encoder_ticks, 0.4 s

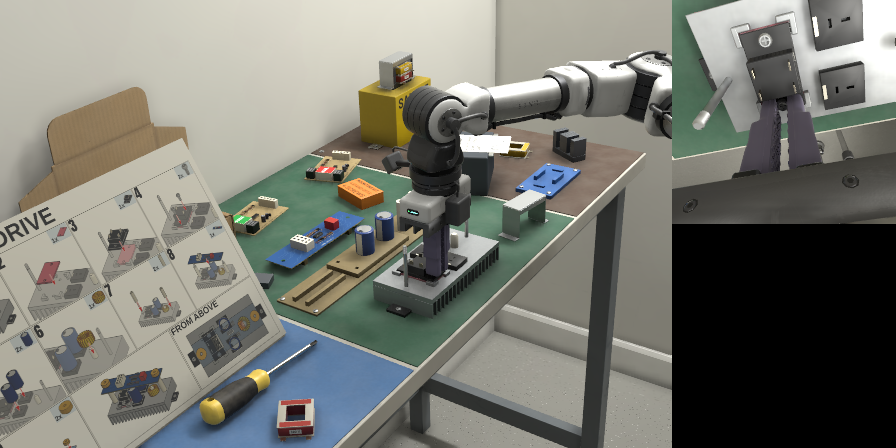R joints 30 94 -82 120 -82 95 67, 601 210 57, 0 0 -100, 39 -92 0, 8. Torso joints 614. Base. Camera -306 831 697, 79 -41 -46, -49 -87 -7
2390,3119,1118,3411,1110,3127,2813,8,614,0,0,2048

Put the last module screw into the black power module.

2390,3118,1115,3412,1107,3125,2814,0,614,0,0,2048
